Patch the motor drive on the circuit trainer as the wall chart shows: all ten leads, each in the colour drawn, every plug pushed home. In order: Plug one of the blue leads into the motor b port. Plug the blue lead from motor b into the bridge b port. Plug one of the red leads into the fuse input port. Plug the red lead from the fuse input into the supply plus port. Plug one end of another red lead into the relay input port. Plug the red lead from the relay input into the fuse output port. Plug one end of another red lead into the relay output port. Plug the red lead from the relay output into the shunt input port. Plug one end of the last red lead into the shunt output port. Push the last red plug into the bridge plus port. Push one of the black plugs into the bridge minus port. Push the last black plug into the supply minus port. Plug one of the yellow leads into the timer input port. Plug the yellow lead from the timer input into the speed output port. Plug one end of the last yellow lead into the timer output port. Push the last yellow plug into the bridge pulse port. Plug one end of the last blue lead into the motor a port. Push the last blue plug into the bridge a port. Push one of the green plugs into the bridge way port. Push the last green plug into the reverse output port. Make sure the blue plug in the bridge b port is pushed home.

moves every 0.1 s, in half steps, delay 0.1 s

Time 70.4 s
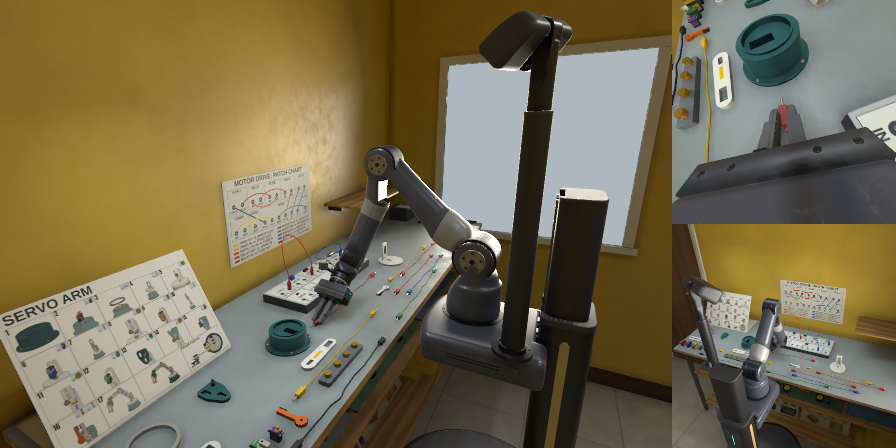C516 R481652506451562438422500562011e533536528

hold
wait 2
R498482499509492494500
R496460500517484487500
R490448508524478484500
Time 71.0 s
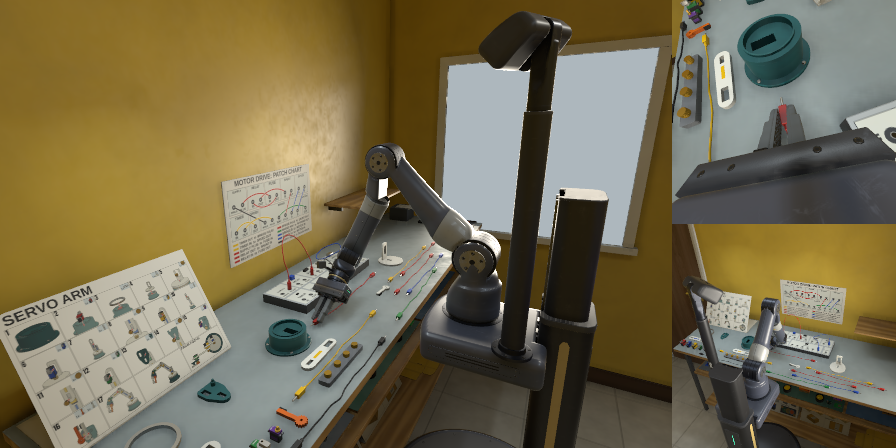C516 R481649506456566439419500559011e534534527

R486448522531474481500
R483452539539468480500
R480456554543466480500
R479464563547466482500
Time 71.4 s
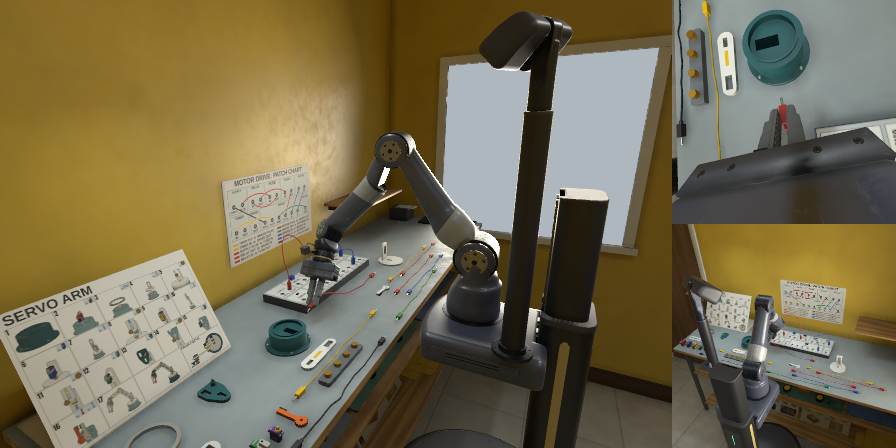C516 R477638512478585451408499540011e540526518

R480472565549466486500
R481476568550464489500
R484480570549464490500
R486484571551464494500
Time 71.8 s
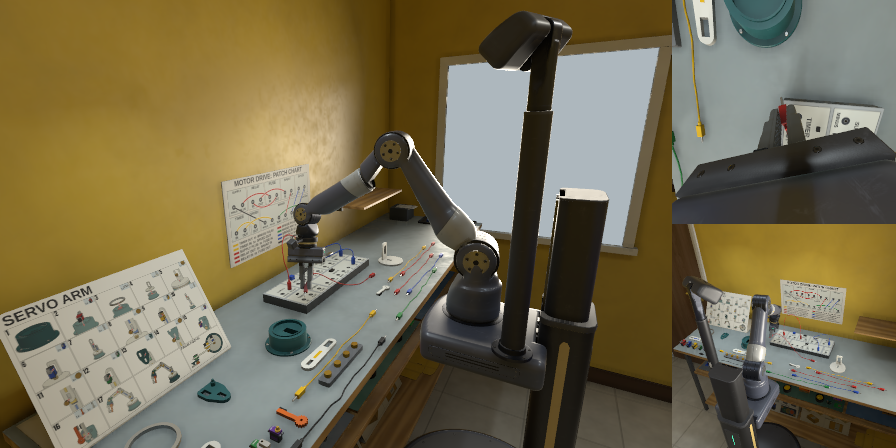C516 R472631529498599486401499511011e538526513

R489488571550464499500
R489494571550464503500
R487500572549464505500
R489510571550466508500
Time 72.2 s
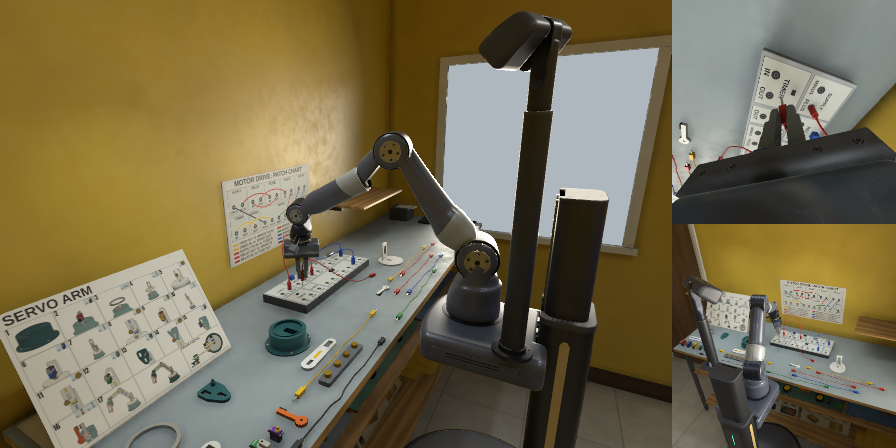C516 R468630545495597523401499483011e537526510

R489518571547466511500
R489524559542468512500
R491528549535472512500
R492526535524480510500
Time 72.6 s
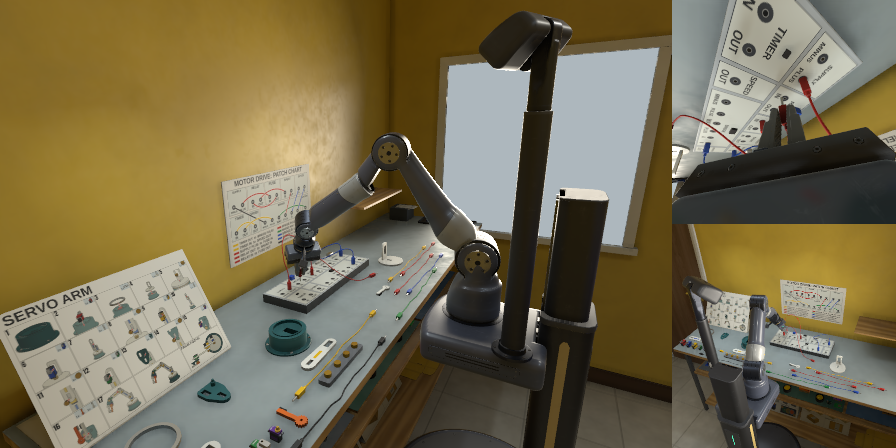C516 R465634558479584549408500461011e535527511

R494522525515486507500
R500514512508492503500
hold
hold
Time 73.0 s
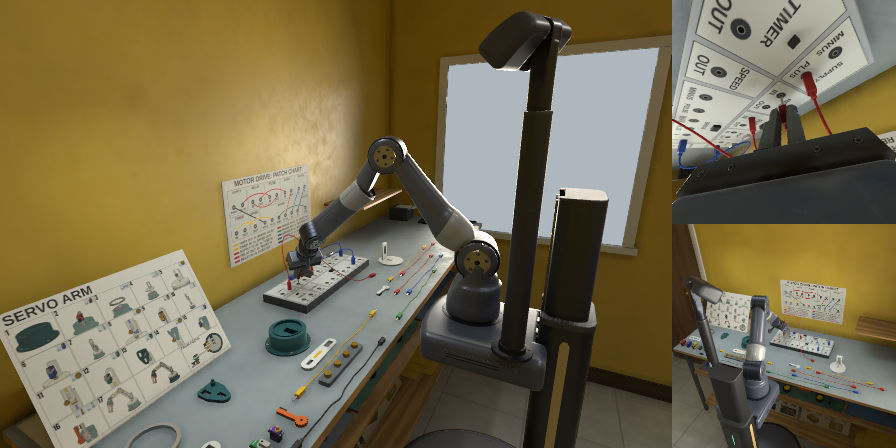C516 R463637561473580554411500455011e534529512

hold
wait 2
R503498502
hold
hold
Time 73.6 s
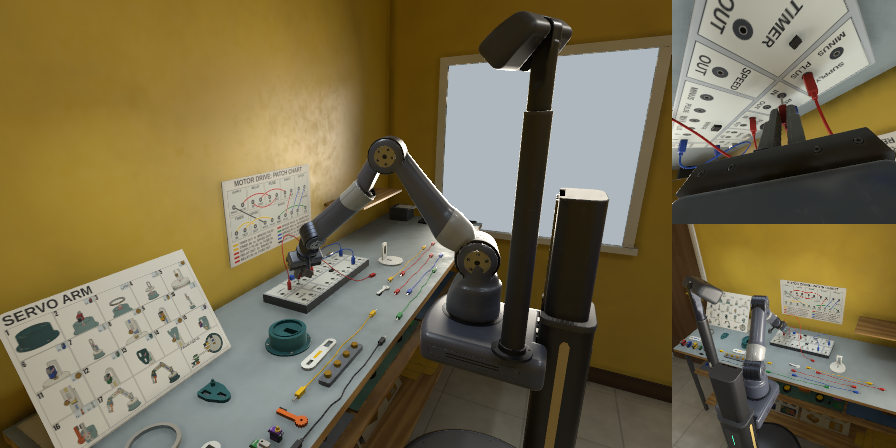C516 R464637561473580554411500455011e534529512

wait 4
R502502501
R501504503
R500506504
R500506504
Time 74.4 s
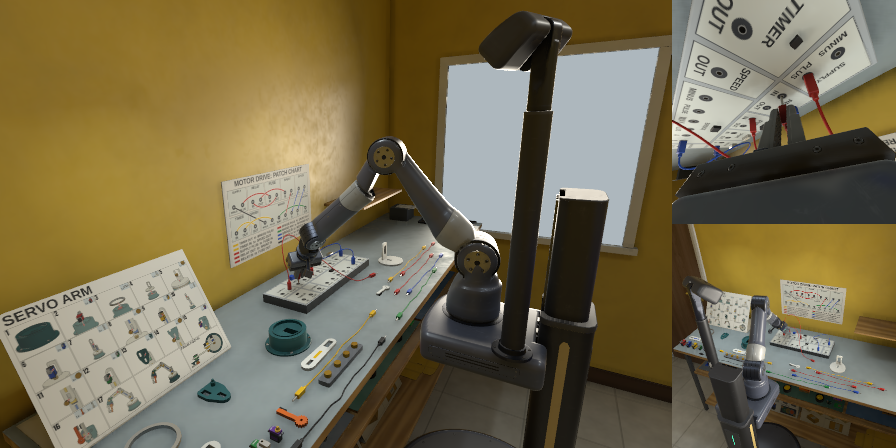C516 R463638562473580554411500455011e533529512

R500504504
R500502504
R501504503
R503504499
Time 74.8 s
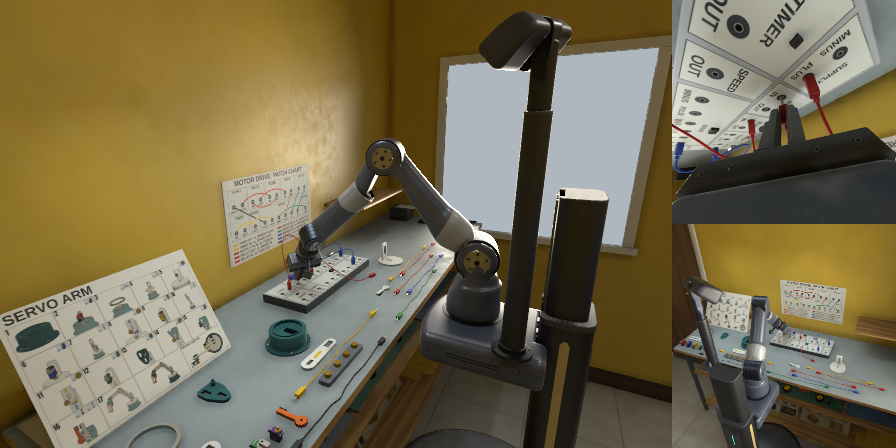C516 R463639562473580553411500455011e533530513

R504508500
R504512500
R504512500
R504516500
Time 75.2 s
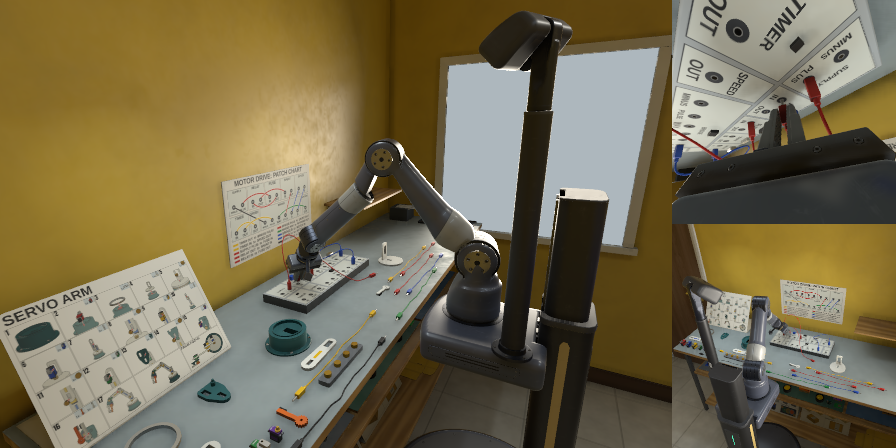C516 R463640562472580554411500454011e532531513

R504514500
R504516500
R504520500
R504524500
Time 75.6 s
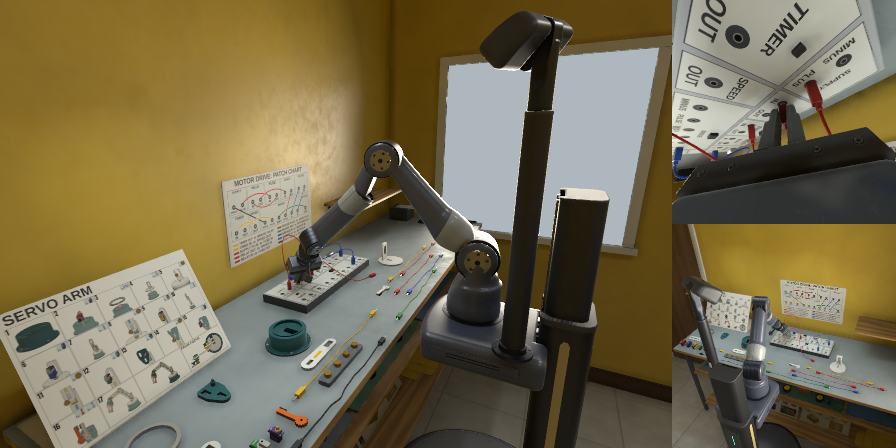C516 R463642562472579554411500454011e531532513

R504524500
R502500501498500499500
hold
hold
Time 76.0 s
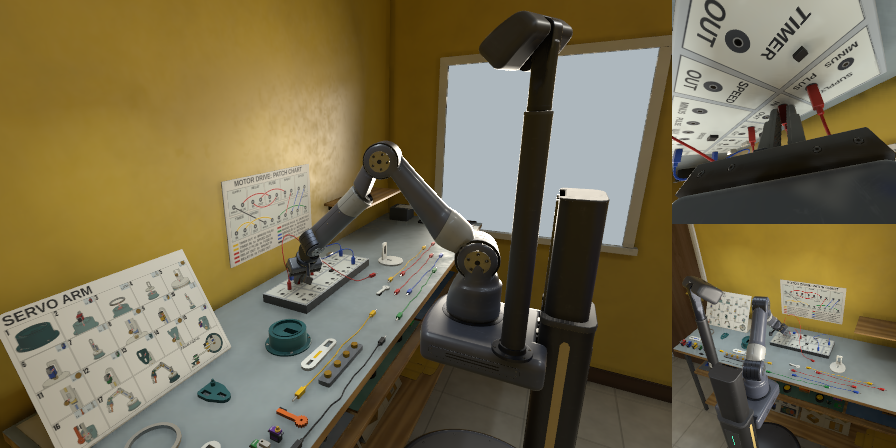C516 R463643562472579554411500454011e531532513

hold
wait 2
R504500500500500500510
R504500500498500499506
hold
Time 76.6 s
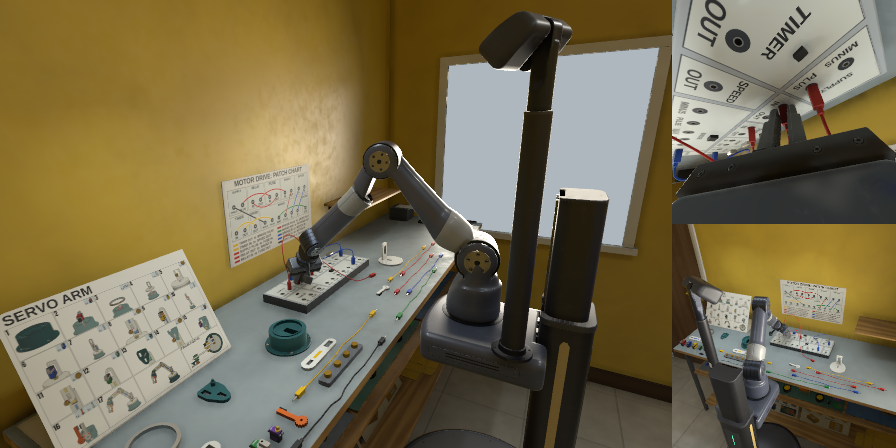C516 R463643562472580554411500454020e531532513

hold
R504494498500500500513
R510482488497494498500
R517470477492486495500
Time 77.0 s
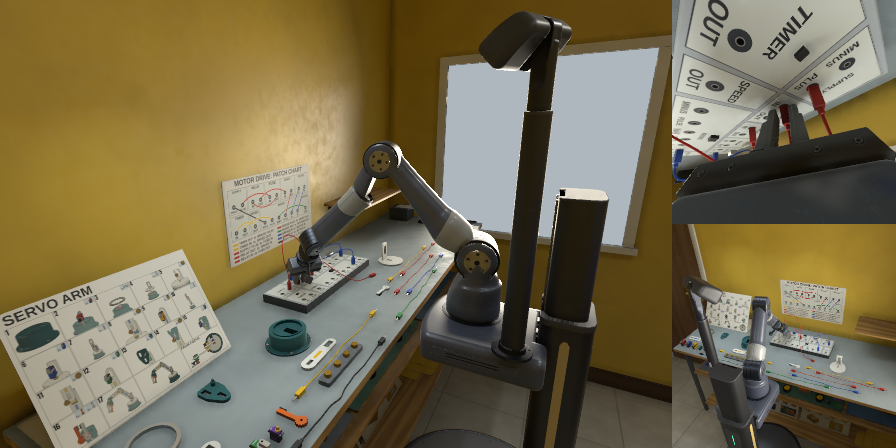C516 R463643562473580553411500454017e531532513

R520464475486482491500
R519464477483478489500
R523466479481476488500
R527466479481472486500
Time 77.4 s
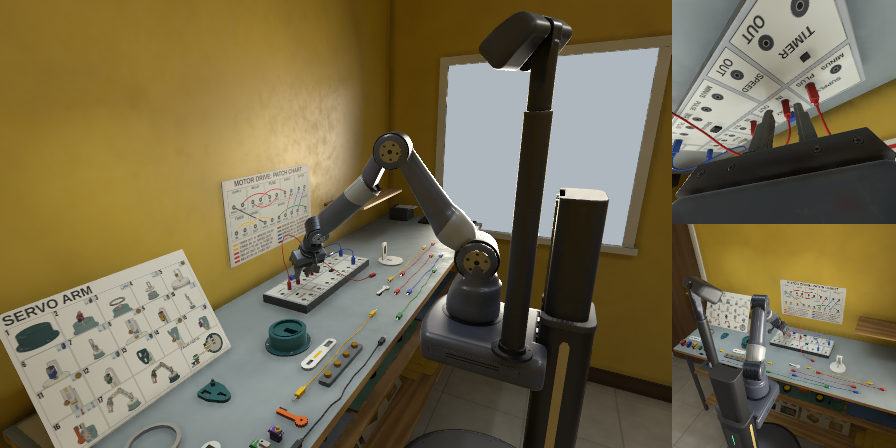C516 R467635557471587540419501441030e541523512

R535464482480468483500
R542464489478464479500
R557470500477460473500
R566478511477456469500
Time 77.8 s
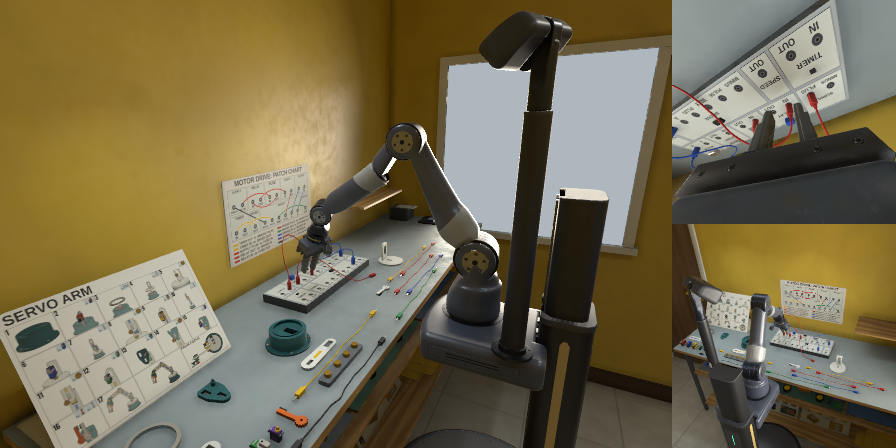C516 R476627554477595520436501423030e549519514

R571486523479454466500
R572496531482454465500
R571506538486452463500
R569512541490452460500
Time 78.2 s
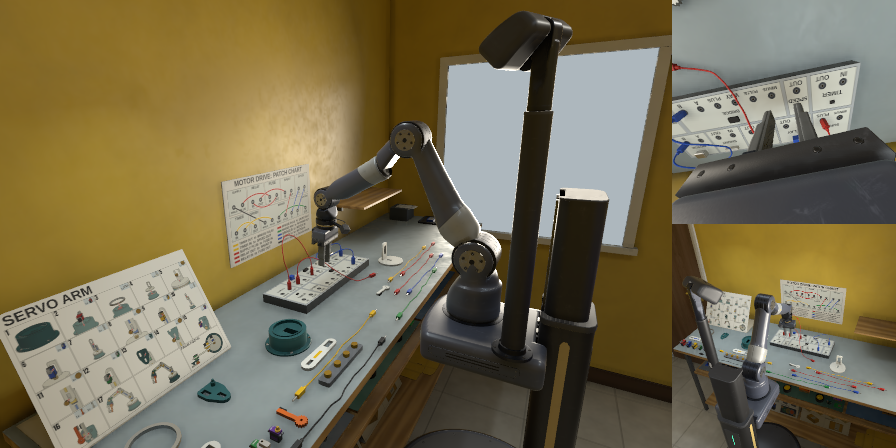C516 R491625559499600501466500406030e549521521

R567516544492454460500
R563520547496454457500
R563522547501454458500
R561522546504454460500
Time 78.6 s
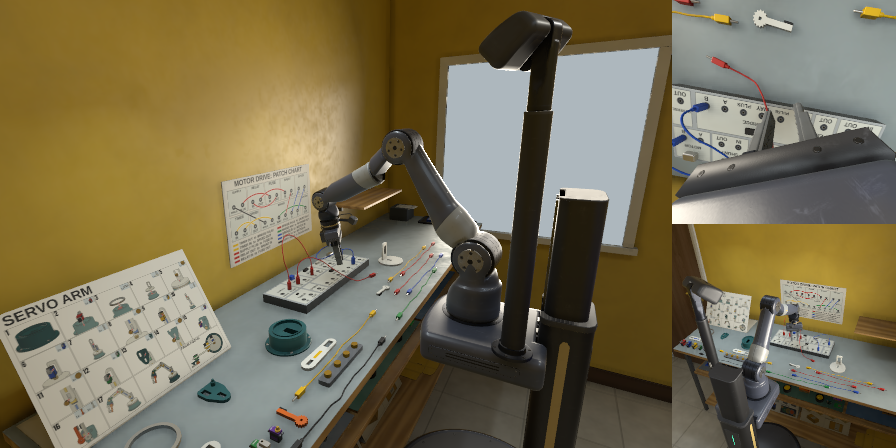C516 R504629568529596500502500400030e543527528

R562522548508454460500
R560522547513454461500
R558526546516452460500
R555528544518454464500
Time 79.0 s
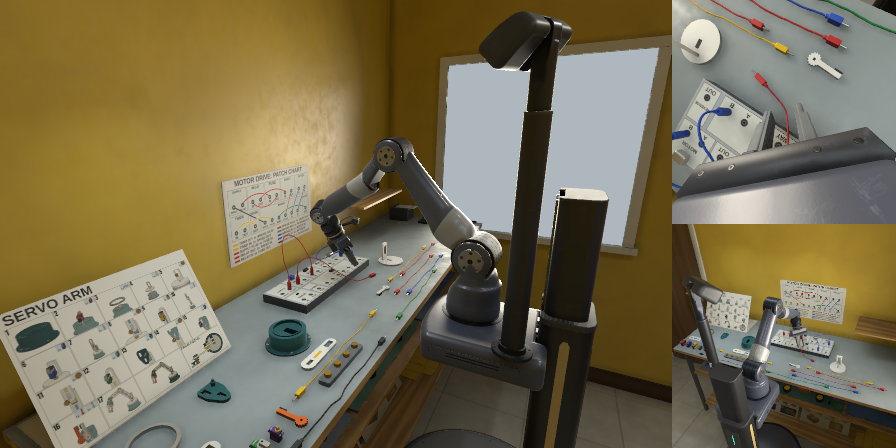C516 R516633577550585517532500405030e540531529

R548530540519458470500
R540530534519462474500
R531532526514470481500
R522530518512480489500
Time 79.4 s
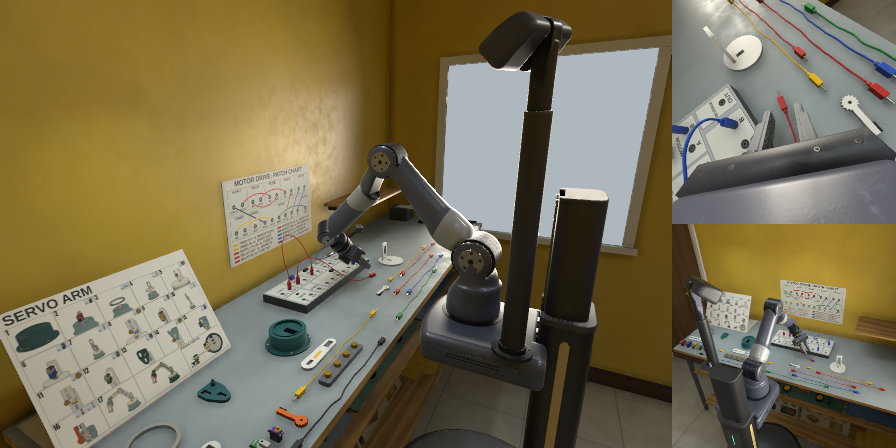C516 R527641587559566546562499422030e535536531

R514518509509490494500
hold
hold
hold
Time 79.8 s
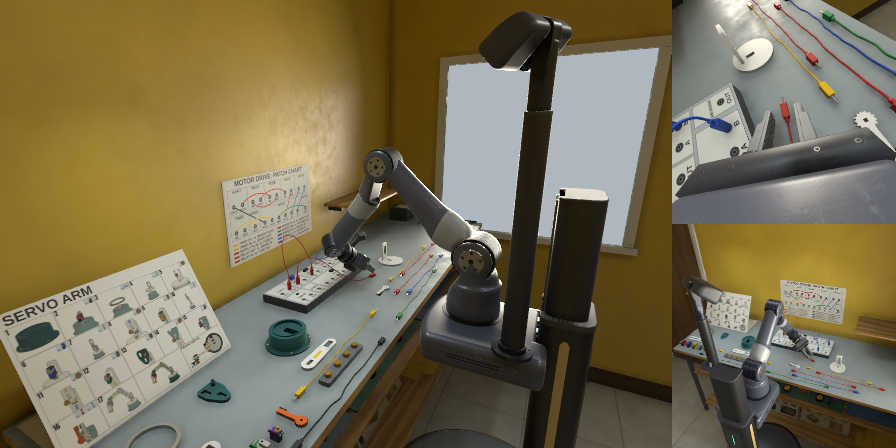C516 R529644588558562553567500426030e533538531

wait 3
R507510507500498500500
R512522515500494500500
R515526517500494500500
R515524514499496502500
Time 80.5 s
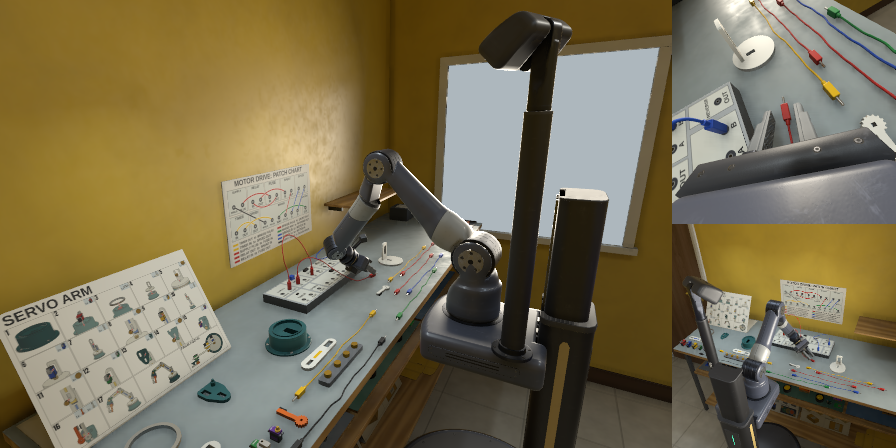C516 R531648591557561555569500428030e533540534

R511520509
R508514505500498500500
R505508503
R503506499500500500470
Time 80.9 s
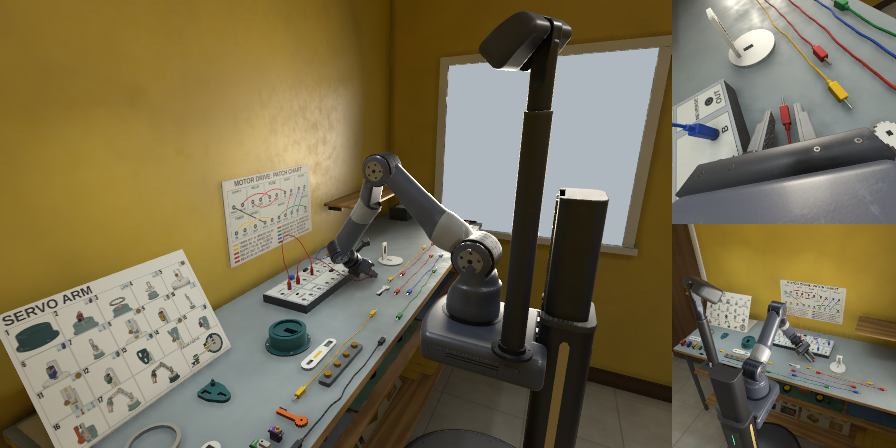C516 R532651592556562555571500429030e533542535

hold
hold
R501504503
hold
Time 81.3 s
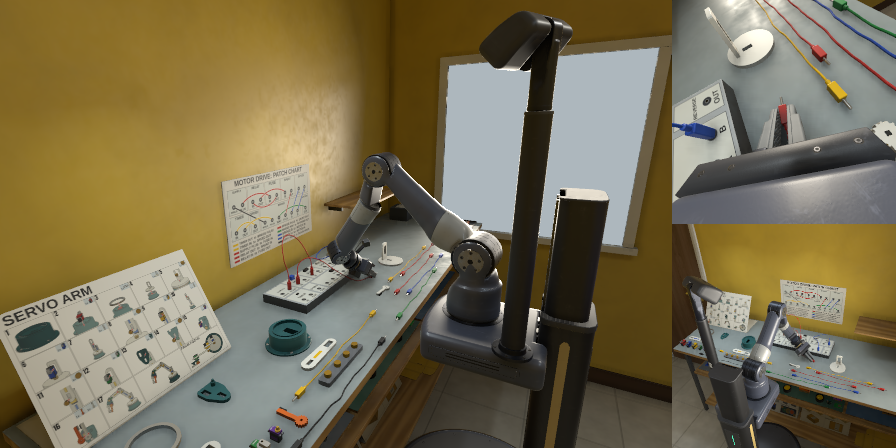C516 R532651592556562555570499429012e532542536

hold
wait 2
R499482502492504509500
R494460501484512518500
R484448499477518528500
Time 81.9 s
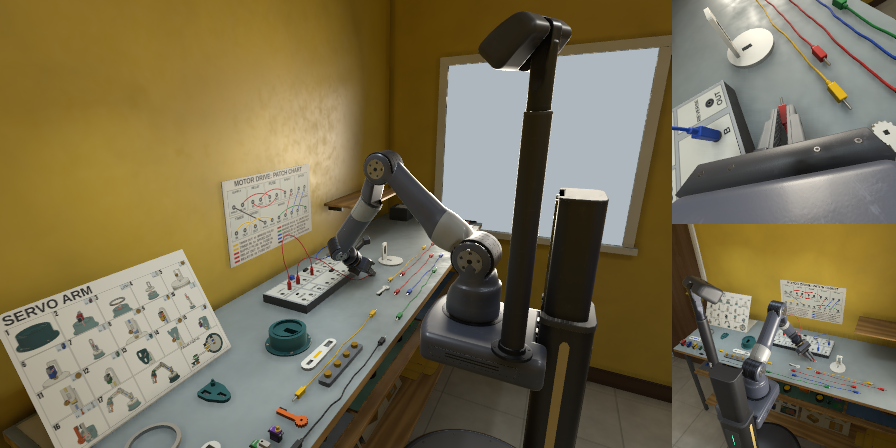C516 R532649592555566551569500427011e534540535

R472448496471522534500
R455454496470524540500
R442464494470526545500
R435472494471528546500
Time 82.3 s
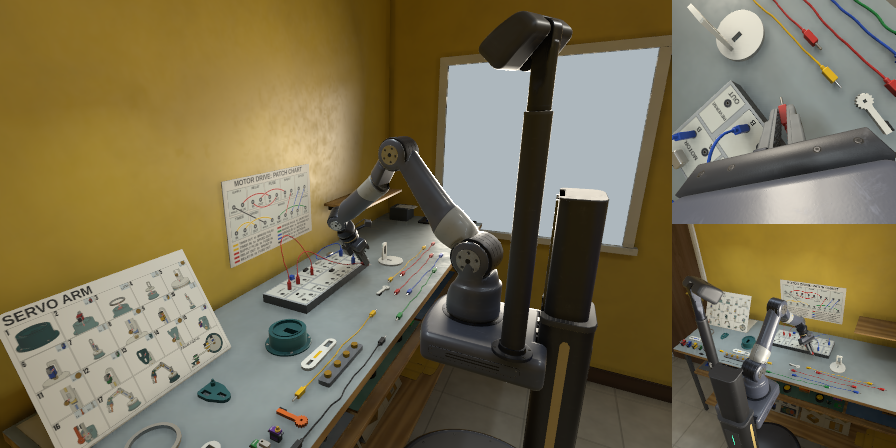C516 R522638592537590523553500415011e546529535

R432476495475528548500
R430480494477526552500
R429484496479526553500
R428486497481528552500
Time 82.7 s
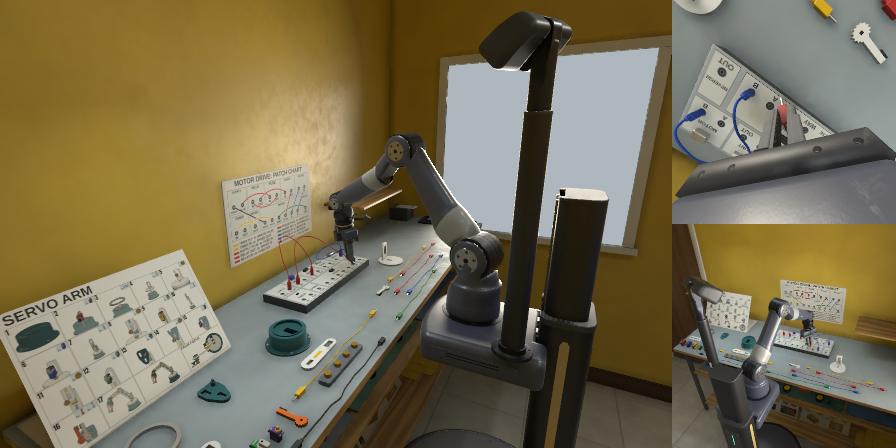C516 R506633591503600502534501406011e551528538

R429490496483528553500
R429494493488526554500
R430500494490526553500
R440510498492524550500
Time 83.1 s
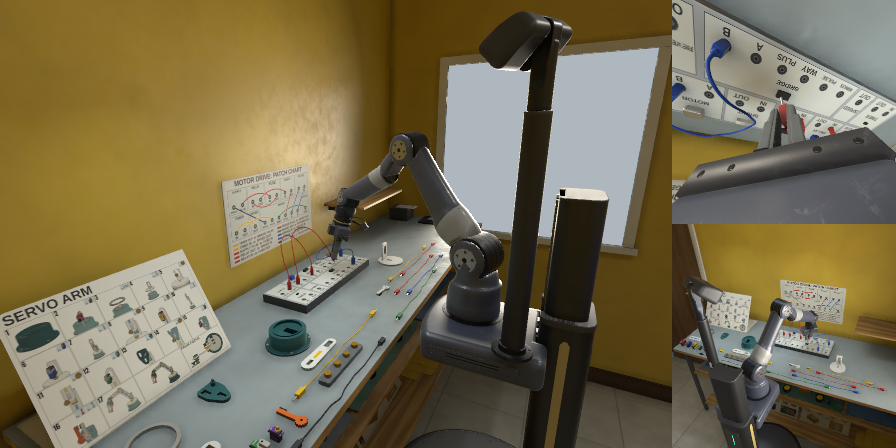C516 R490632590464593495514500401011e554528540

R452520501496522545500
R466524502499518532500
R476522501499512521500
R487514499
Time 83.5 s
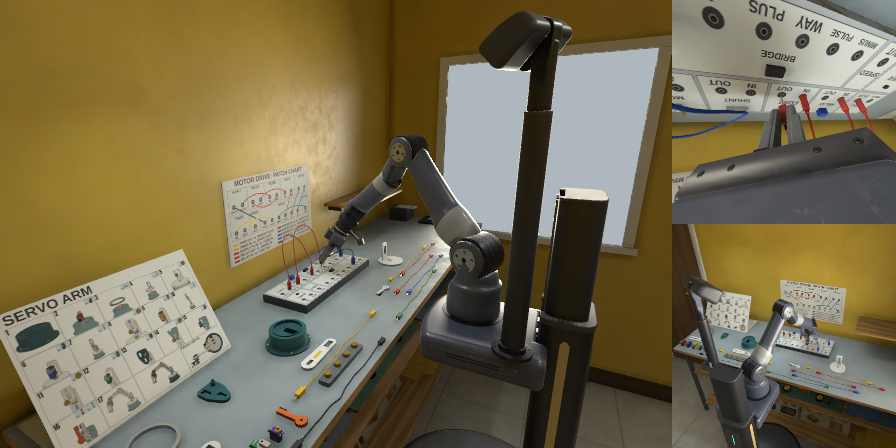C516 R482636591441581500500500400011e553530543

hold
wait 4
R501500498
hold
hold
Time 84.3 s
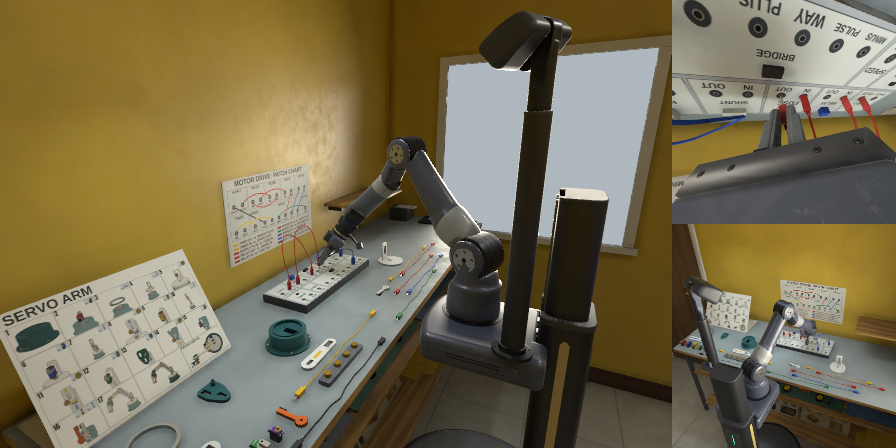C516 R481637590441581500500500400011e553531543

R501498498
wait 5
R500500500501500503500
R498504499
R498508499501500503500
R496506500
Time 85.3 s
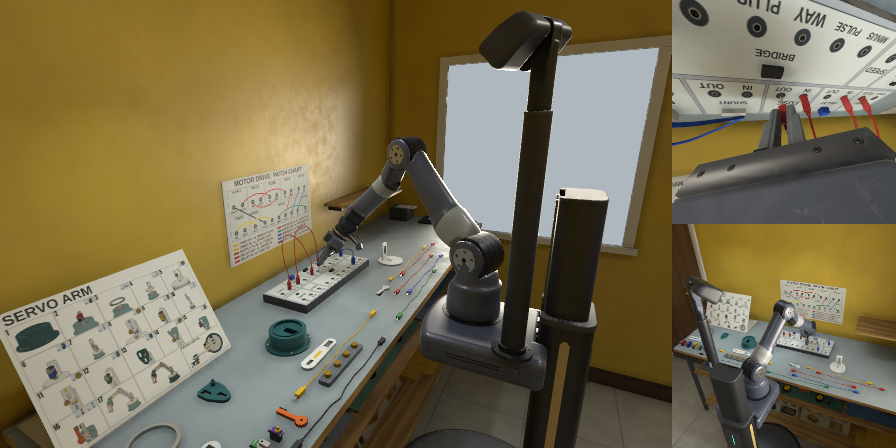C516 R481638590440580500500500400011e552531543

R496504500
R498502499
R500502500
R503504499
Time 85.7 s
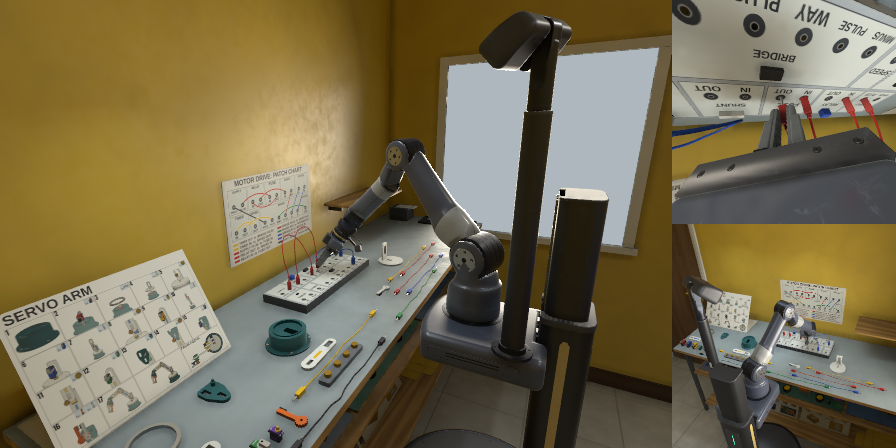C516 R480639590439580500500500400011e551532544

R503508499
R503510499
R503512499
R503514499
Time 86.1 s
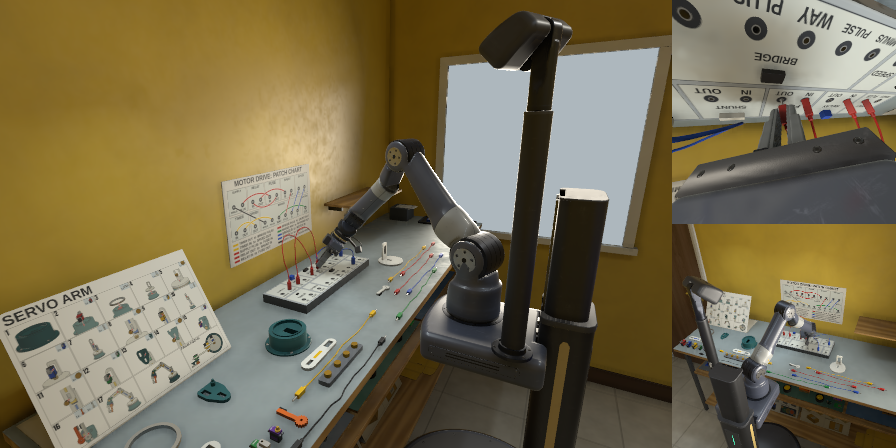C516 R480640591439579500500500400011e551533545

R503514499
R503516499
R503518499
R503522499
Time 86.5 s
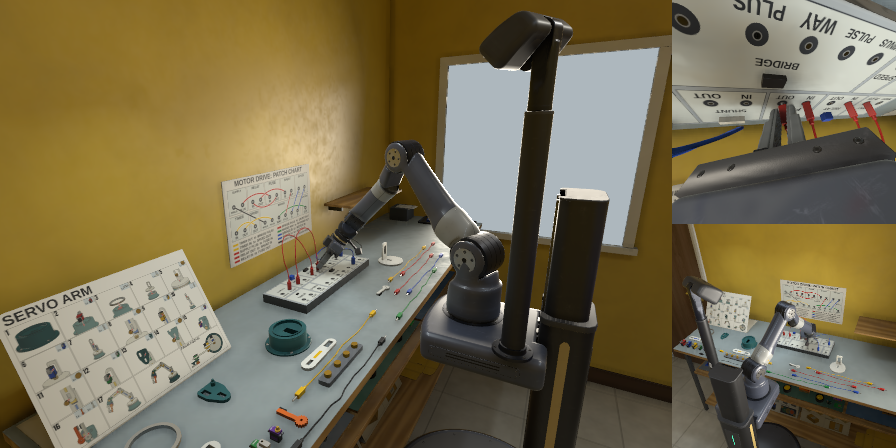C516 R480642591438579500500500400011e551534545

R501524498
R500500500500500500500
R501500498499500497500
hold
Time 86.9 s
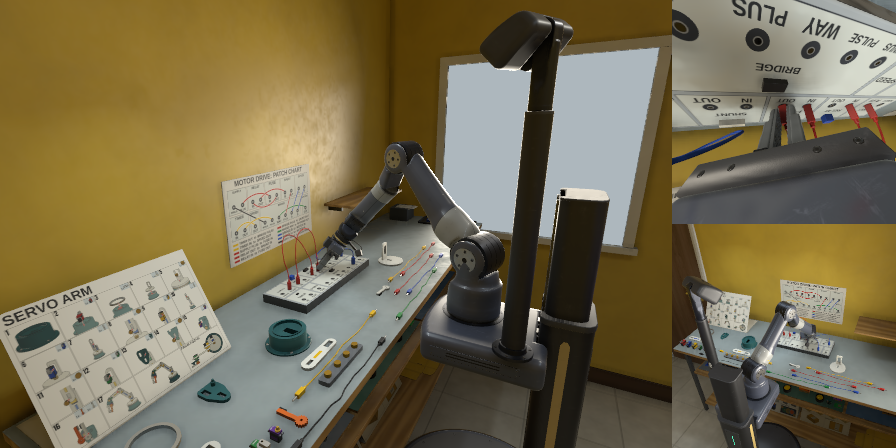C516 R480643591438579500500500400011e550534546

hold
R503500499500500500500
hold
R503500499500500500510
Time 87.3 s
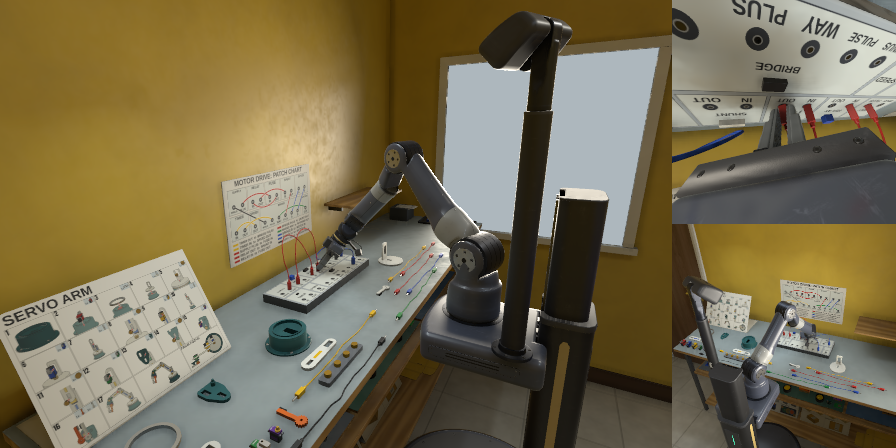C516 R480643591438579500500500400011e550534546

R503500499501500498506
hold
hold
R503496499500500500513
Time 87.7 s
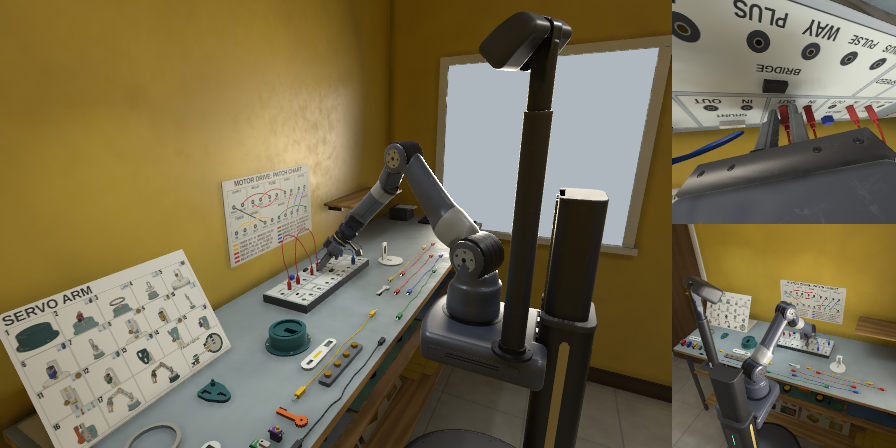C516 R480643591439579500500501400017e550534546

R515482498
R534462498
R554444496
R568434493
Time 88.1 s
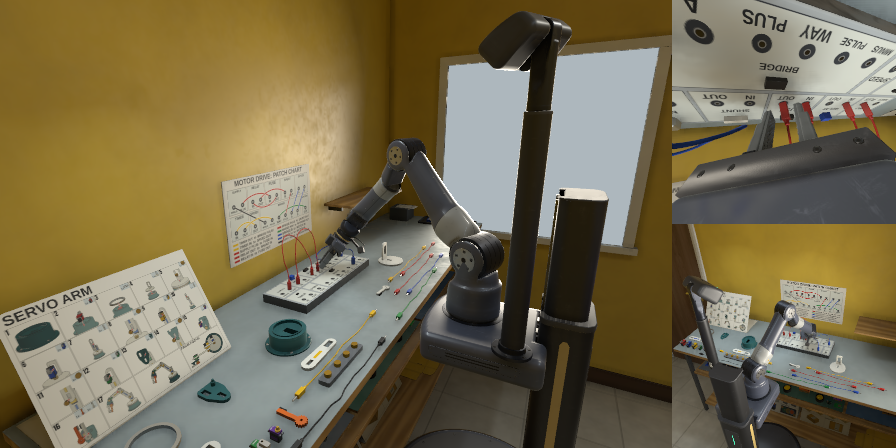C516 R485637590439579501500501400030e556528543

R582426486
R589426478499502497500
R585438473497514489500
R575458471498530477500
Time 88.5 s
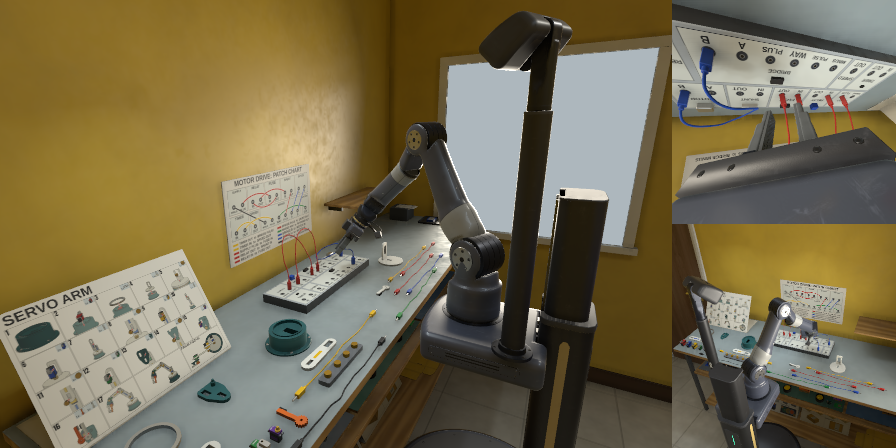C516 R503622587440580502498501400030e570516531

R560474476496536472500
R545488481495538471500
R538500484490538470500
R534504484489540472500
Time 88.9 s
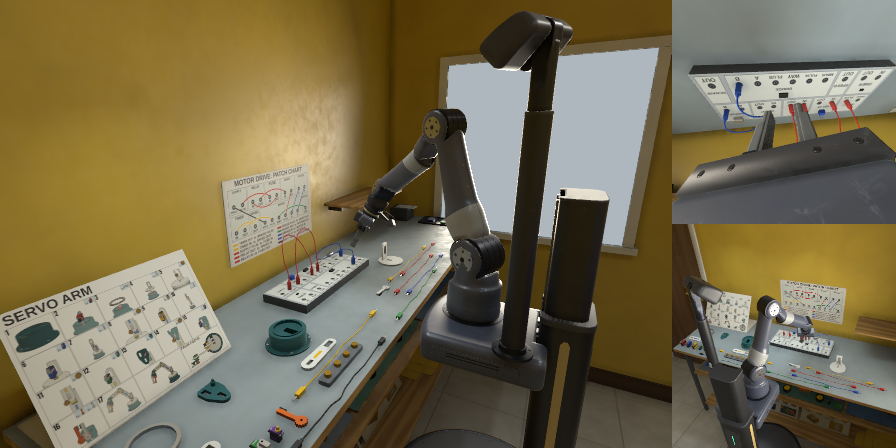C516 R515617582459591513471500404030e574511520

R536508485488542471500
R539512482483544470500
R538518481479546470500
R538520481478548472500
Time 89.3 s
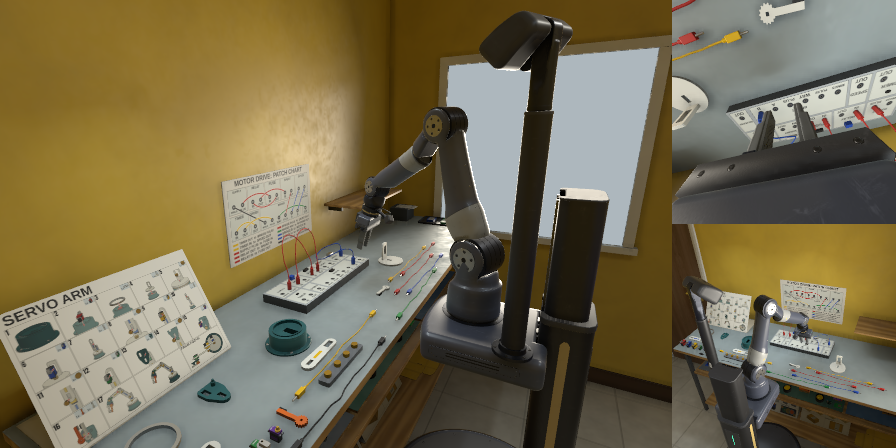C516 R523620578484598511442500419030e572511519

R537520483475548475500
R538520481473548476500
R538522481471546479500
R536522480468546483500
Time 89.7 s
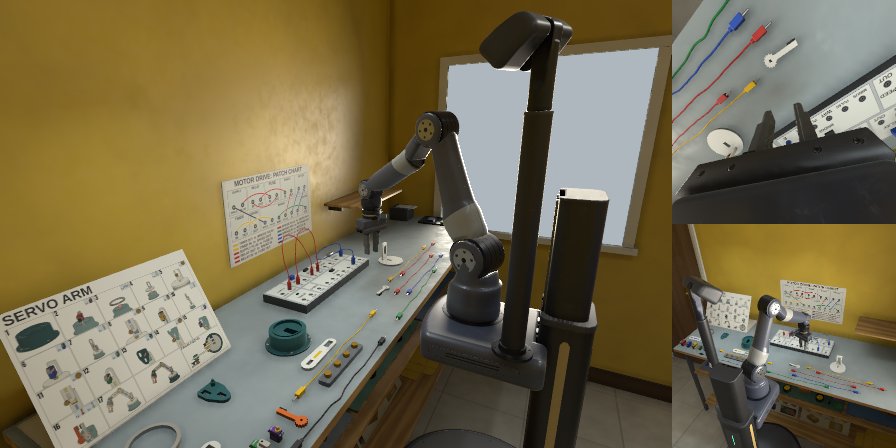C516 R531624574504600493417500445030e568515526

R537522479466546486500
R537520479467546489500
R536520480468546491500
R534520479465546495500
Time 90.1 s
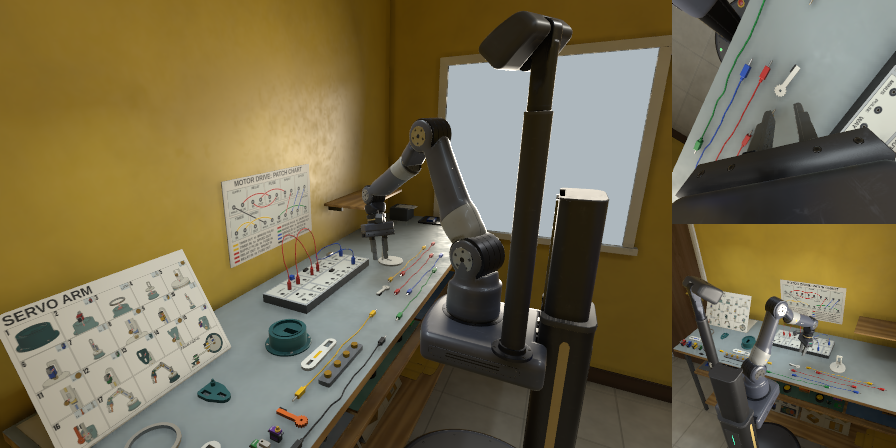C516 R539629570507594466402500478030e567520536

R535522477463546498500
R537522479464546501500
R534524479465546504500
R531526477467544508500
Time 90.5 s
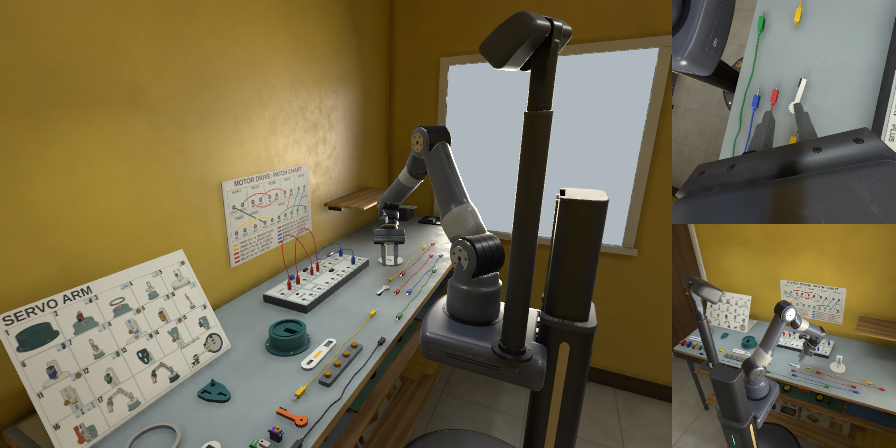C516 R546633565494583444400499510030e571524544

R527528477471540508500
R522532476476536508500
R513532480480528509500
R506530483486520508500
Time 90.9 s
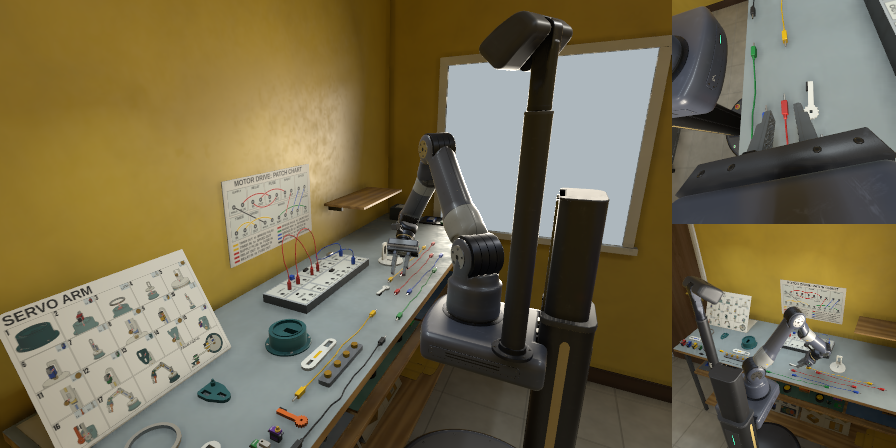C516 R552641560467566432410500543030e580532557

R502520489493512503500
R502506494497504501500
hold
R500500500
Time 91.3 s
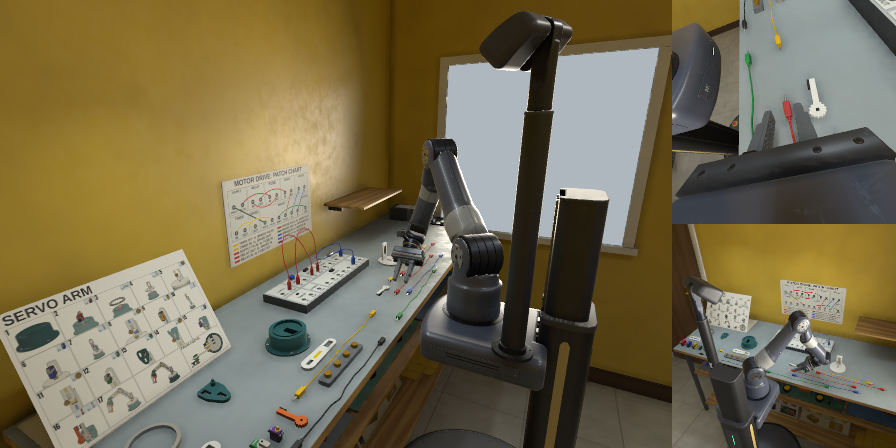C516 R552644558461561432413500550030e581534559

hold
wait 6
R498498499
hold
R500500500
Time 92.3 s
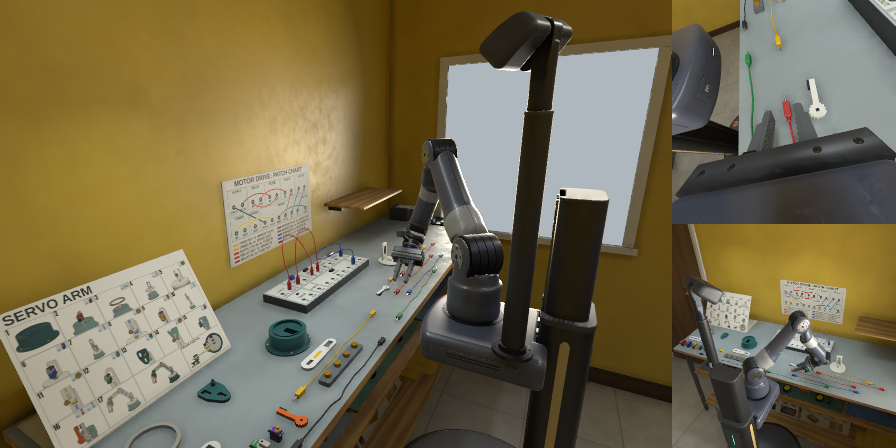C516 R552644558461561431413500549030e581534559

hold
R499500497
R496510491
R491520485
R487526483
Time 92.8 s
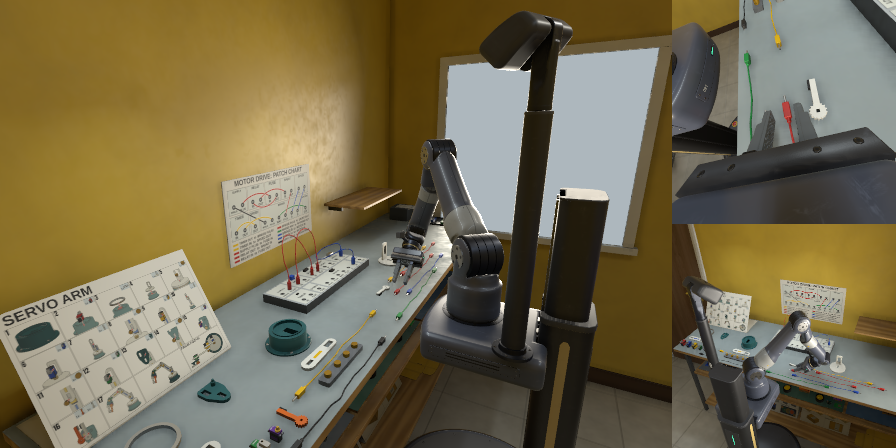C516 R551646557461561431413500549030e580535560

R488524481
R492520486
R496514491
R499510494
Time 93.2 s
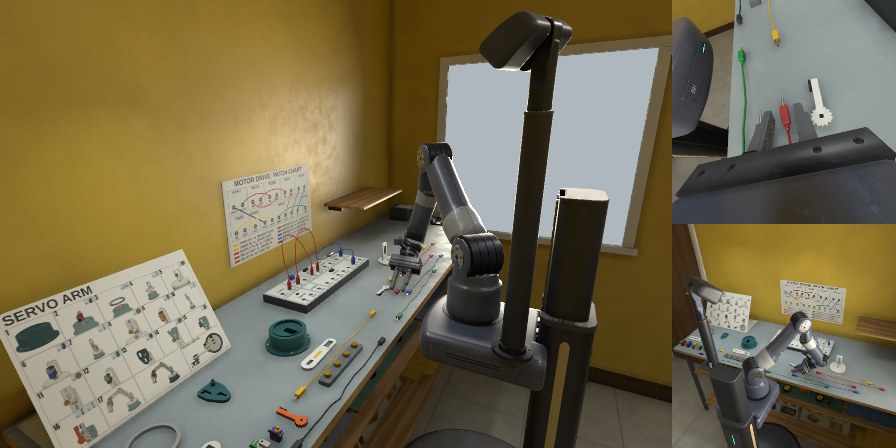C516 R549651554461561431413500549030e578537562

R499508497500500500470
hold
hold
hold
